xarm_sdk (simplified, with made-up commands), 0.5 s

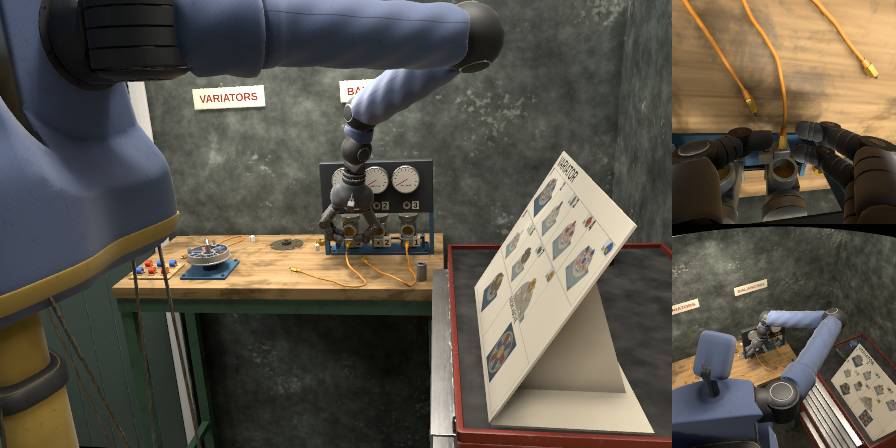R 791 -157 55, 11 21 -97, -35 92 16, 23, tips 0 -24 158, 15 22 160, -15 22 160. Base. Camera -548 -873 579, 83 47 -30, 47 -88 -7
arm.set_servo_cartesian([791.0, -157.5, 54.8, 170.8, 10.2, -160.7])
arm.set_gripper_position(129)
arm.move_thumb(0.0, -23.6, 158.4)
arm.move_index(15.2, 22.2, 159.8)
arm.move_middle(-15.2, 21.8, 159.7)
base.move(0.0, 0.0, 0.0)

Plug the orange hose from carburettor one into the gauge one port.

arm.set_servo_cartesian([786.4, -163.9, 78.2, 170.8, 10.0, -160.7])
arm.set_gripper_position(127)
arm.move_thumb(0.0, -24.0, 158.4)
arm.move_index(15.2, 22.4, 159.4)
arm.move_middle(-15.2, 21.6, 159.7)
base.move(0.1, 0.0, 0.0)
